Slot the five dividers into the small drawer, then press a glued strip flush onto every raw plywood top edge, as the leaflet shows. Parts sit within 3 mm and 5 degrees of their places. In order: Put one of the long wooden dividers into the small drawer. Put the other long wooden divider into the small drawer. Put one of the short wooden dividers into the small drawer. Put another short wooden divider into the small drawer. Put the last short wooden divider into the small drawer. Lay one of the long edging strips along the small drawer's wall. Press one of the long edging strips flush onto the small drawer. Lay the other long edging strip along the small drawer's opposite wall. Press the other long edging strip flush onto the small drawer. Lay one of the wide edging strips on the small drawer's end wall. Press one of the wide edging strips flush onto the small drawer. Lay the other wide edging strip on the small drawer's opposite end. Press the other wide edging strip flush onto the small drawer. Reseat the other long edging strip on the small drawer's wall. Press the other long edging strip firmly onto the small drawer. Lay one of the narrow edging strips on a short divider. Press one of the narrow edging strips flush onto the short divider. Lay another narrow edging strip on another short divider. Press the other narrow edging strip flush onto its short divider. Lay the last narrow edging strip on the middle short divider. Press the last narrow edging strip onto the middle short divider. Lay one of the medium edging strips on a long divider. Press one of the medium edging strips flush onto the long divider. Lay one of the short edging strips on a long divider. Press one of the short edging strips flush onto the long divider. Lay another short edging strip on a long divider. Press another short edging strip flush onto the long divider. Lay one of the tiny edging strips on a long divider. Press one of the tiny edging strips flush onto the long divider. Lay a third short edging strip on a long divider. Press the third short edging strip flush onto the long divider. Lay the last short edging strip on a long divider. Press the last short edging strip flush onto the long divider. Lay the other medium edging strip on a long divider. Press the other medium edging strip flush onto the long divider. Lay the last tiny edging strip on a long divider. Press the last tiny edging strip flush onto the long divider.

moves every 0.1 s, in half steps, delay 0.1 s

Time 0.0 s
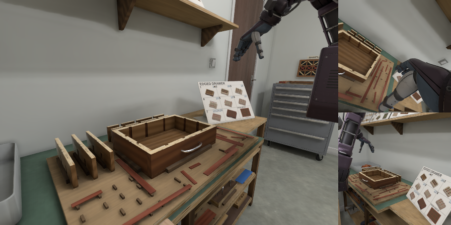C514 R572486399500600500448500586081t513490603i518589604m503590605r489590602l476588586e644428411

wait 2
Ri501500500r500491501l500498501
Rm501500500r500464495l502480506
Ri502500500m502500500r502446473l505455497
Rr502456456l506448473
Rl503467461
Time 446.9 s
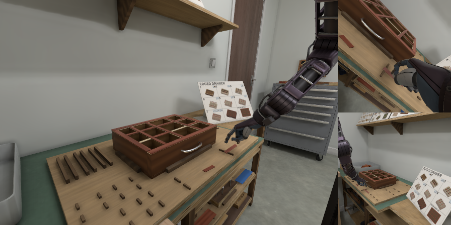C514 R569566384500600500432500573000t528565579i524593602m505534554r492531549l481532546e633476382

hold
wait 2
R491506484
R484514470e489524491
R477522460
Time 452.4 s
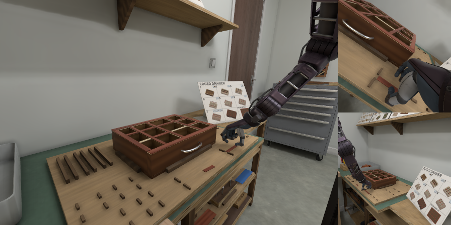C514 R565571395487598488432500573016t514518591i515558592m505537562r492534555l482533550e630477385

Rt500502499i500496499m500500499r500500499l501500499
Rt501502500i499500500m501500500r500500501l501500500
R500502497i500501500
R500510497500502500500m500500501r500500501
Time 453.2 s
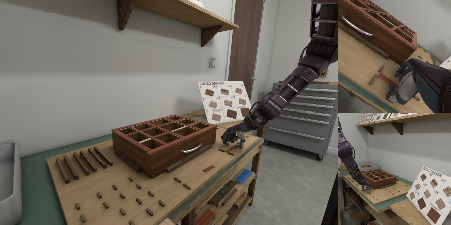C514 R565575395487598488432500574013t515522591i515557592m505536562r492534556l483533550e629480383

R499508498502502499500
R499504498
hold
hold
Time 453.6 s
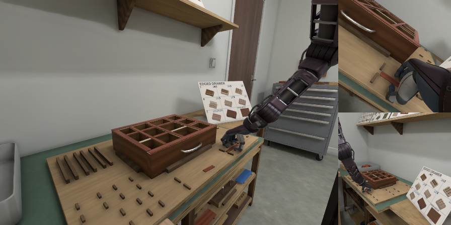C514 R565577395487598488433500574013t515522591i515557592m505536562r492534556l483533550e628481382

Rt500505500i500495500
hold
Ri500495500
Ri501495500
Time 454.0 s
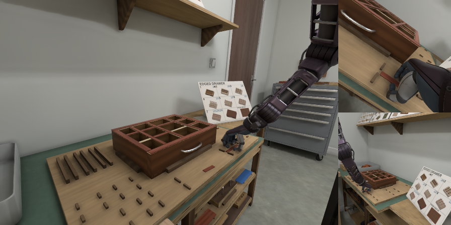C514 R565577395487598488433500574007t515525590i515554592m505536562r492534556l483533550e628482382

Ri501495500
Rt500501500i501495500
Rt500502500i500495500
Rt500503500i500495500
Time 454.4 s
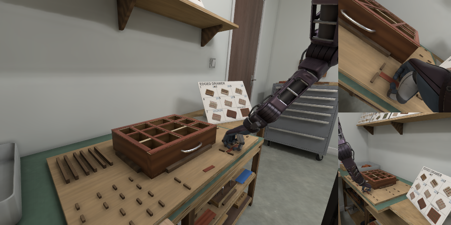C514 R565577395487598488433500574003t515527590i516548592m505536562r492534556l483533550e628482382

Rt500500499i500499499r500500499
Rt500503498i501497497m500500498r500500498l500500498
R500500497m500500497r500500497
R499492498t501505498i501495498l500500498
R499484498t500505499m500500497r500500498l500500498
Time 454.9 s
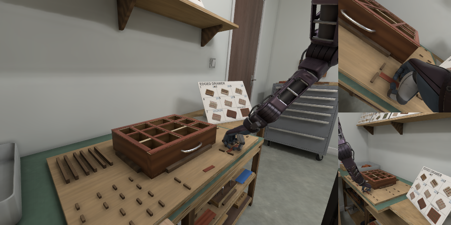C514 R565576395487598488433500574002t515527590i516548591m505536560r492534553l482533548e629481382

R499476498m500500497r500500498l500500498
R498470497t500503499i500497499r500500498
R499470498m500500498l500501498
R499474498r500501499l500501499
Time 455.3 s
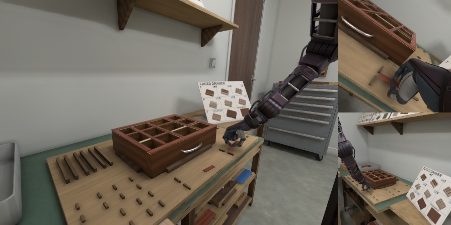C514 R565572395487599488433500574002t514527591i516547592m505536557r492534551l482533546e630478384

R499484498
hold
hold
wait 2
R496482498
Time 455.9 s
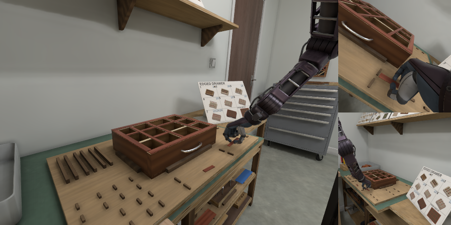C514 R565569395487598488433500574002t514527591i515547592m505536556r492535551l482534545e631476386

R492460499
R474434501
R452422502e497468527
R419428504498500501500e473488531
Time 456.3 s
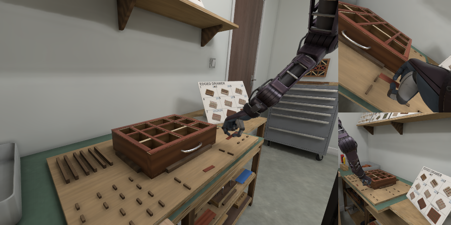C514 R560558395487599489433500574002t514527591i515547592m505536556r492535551l482534545e630469391

R395446504498502501500
R374466506
R368482508500502500500e394532548
R368494508e387534538
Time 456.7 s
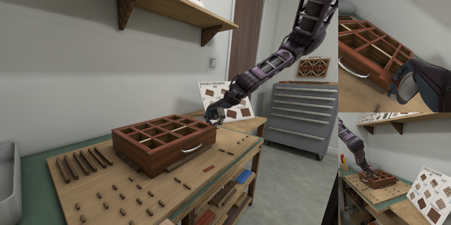C514 R541550397487598488434500575002t514527591i515547592m505536556r492535551l482534545e621471398

R371498506500502500500e388532528
R381500506e396530515
R399506506501502502500t501504498e412528504
R429514504i501496498r499500499
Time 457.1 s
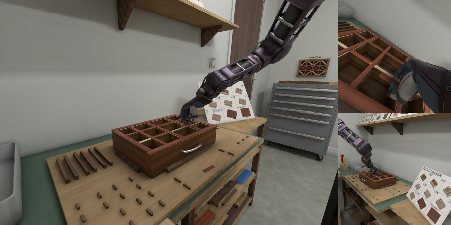C514 R516550399487598488435500576002t514527591i515547592m505536556r492535551l482534545e599477404

R458520500t501505498m500501499r499501499l500500499
R484514499498500501500i501495497m500501498r500501498
R496506498t500504498i500497498
Rt500503499i500497499m500500501r500500499
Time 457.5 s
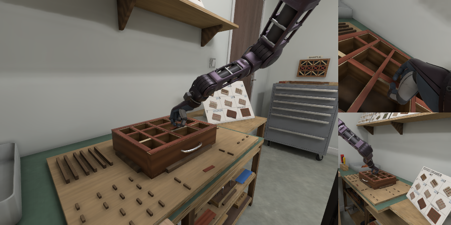C514 R508553399486598488435500576003t515527591i516547592m505537555r492535549l482534545e590482402

Rr500499501l500500501
hold
Rm500500501
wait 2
R502504499500498500500
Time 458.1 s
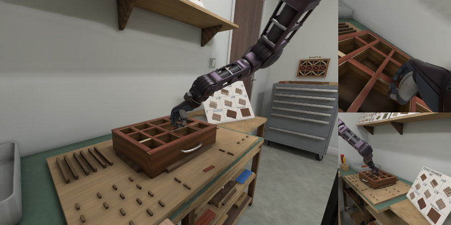C514 R508554399485598487435500576003t514527591i515547592m505537556r492535550l482534545e590482402

R503508500498496501500
R502508499
R500506500
R499506498
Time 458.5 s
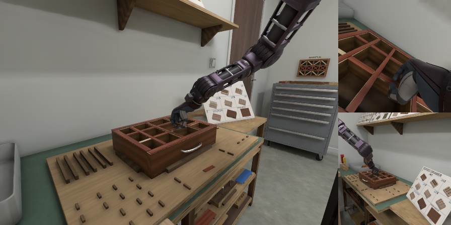C514 R509555400485598486434500575003t514527591i515547592m505537556r492535550l482534545e590482402

R499508498
R500506497
R500504497
hold
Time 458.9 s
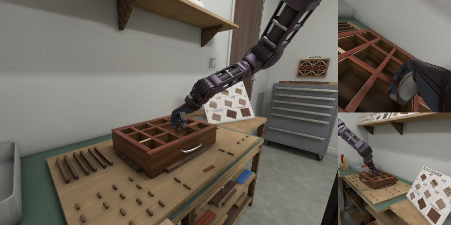C514 R509556400485598486434500575003t514527591i515547592m505537556r492535550l482534545e590483402

hold
R499500498t500501500i500499500
R500498497t500499500i500501500
R500496497t500496500i500503500
R500496497t500494500i499506500
R507490495i499510500m500500502r500500502l500499502
R515486494i499507500m500499504l500499503
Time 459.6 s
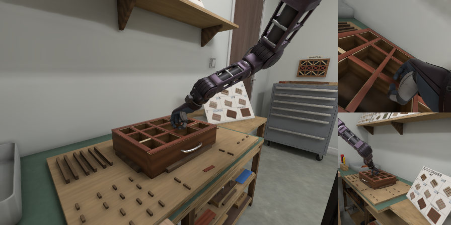C514 R509556400485598486434500575007t514524591i515550592m505537556r492535550l482534545e590482402

R523488491m500500504
R526496491m500500504r500500502l501499502
R519504492l501500501
R508510494r500500502l501500501
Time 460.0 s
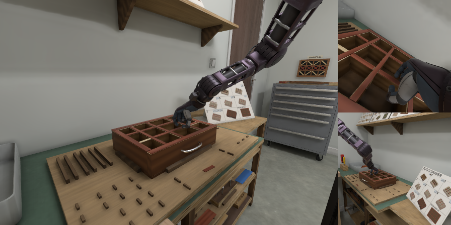C514 R513554398485598487434500575013t514521591i514557592m505537561r492534553l482533549e595481402

R500514497i500500499r500500502l500500501
R499516498
R499512498
R500510497r500499501
